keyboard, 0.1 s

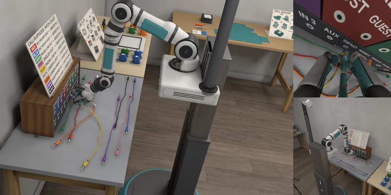R -270 1102 1562, -69 72 12, 38 21 90, 4, tips 0 -8 144, 8 -3 143, 4 6 142, -4 13 145, -10 -9 145. Camera 1169, 7 55 83, 99 -13 0

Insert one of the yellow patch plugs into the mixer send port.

> z10
